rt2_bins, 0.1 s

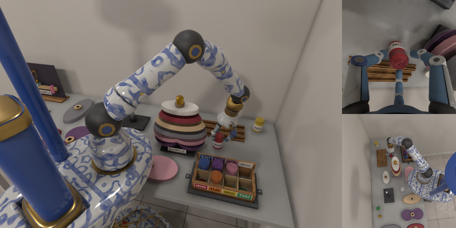R 510 -197 76, -4 20 -98, -20 96 21, 57, tips 0 -37 147, 32 18 147, -31 18 147. Base. Camera -186 -475 740, 62 51 -60, 63 -78 -2

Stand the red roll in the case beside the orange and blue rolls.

0 128 128 128 128 128 128 165 128 130 128 126 127 128 130 127 128 128 128 128
